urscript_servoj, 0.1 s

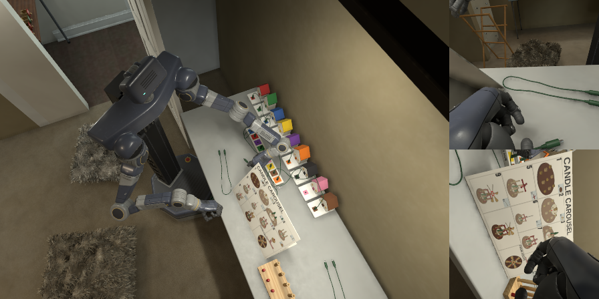R joints 79 45 -95 116 34 -54 -38, 496 -216 193, 56 -32 -77, 49 87 -1, 12, tips 18 28 106, 17 66 108, 6 44 74, -10 40 66, -21 39 59. L joints 20 61 -60 24 86 -105 -90, 479 198 82, -46 9 -88, 20 98 -1, 11, tips 17 -28 106, 18 -65 108, 6 -43 75, -10 -40 66, -22 -39 60. Torso joints 617. Base. Camera 743 -444 1607, -26 36 -89, 85 52 -3
servoj([1.3763, 0.7915, -1.6589, 2.0299, 0.5860, -0.9505, -0.6659]) # right
rq_move(224) # right
set_thumb([0.018, 0.028, 0.106]) # right
set_index([0.017, 0.066, 0.108]) # right
set_middle([0.006, 0.044, 0.074]) # right
set_ring([-0.010, 0.040, 0.066]) # right
set_little([-0.021, 0.039, 0.059]) # right
servoj([0.3476, 1.0599, -1.0551, 0.4250, 1.4941, -1.8375, -1.5784]) # left
rq_move(226) # left
set_thumb([0.017, -0.028, 0.106]) # left
set_index([0.018, -0.065, 0.108]) # left
set_middle([0.006, -0.043, 0.075]) # left
set_ring([-0.010, -0.040, 0.066]) # left
set_little([-0.022, -0.039, 0.060]) # left
set_torso([0.617])
set_base([0.000, 0.000, 0.0000])

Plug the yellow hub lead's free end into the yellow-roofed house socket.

servoj([1.3752, 0.7917, -1.6583, 2.0289, 0.5860, -0.9505, -0.6659]) # right
rq_move(223) # right
set_index([0.017, 0.065, 0.108]) # right
set_ring([-0.010, 0.041, 0.066]) # right
set_little([-0.021, 0.039, 0.058]) # right
servoj([0.3532, 1.0556, -1.0567, 0.4339, 1.4917, -1.8369, -1.5745]) # left
rq_move(225) # left
set_thumb([0.018, -0.028, 0.106]) # left
set_ring([-0.010, -0.041, 0.065]) # left
set_little([-0.021, -0.039, 0.060]) # left
set_base([0.000, 0.000, -0.0004])
